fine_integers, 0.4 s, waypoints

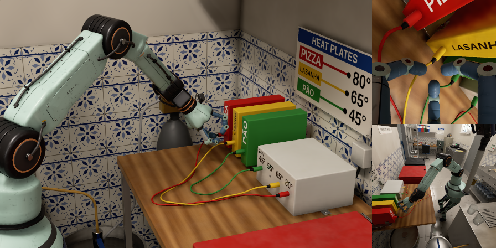R 625 335 80, 66 -5 -75, 29 -90 32, 24, tips 0 -21 133, 17 10 132, -17 10 132. Base. Camera -13 -1258 817, 29 88 -37, 95 -31 0
62546,33547,7988,27020,5828,9926,2420,0,-2080,13297,1700,976,13226,-1721,999,13231,0,0,0

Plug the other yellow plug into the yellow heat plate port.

57222,33561,12698,27032,5819,9897,3940,0,-2806,13305,2383,1350,13236,-2412,1370,13243,21,5,-4
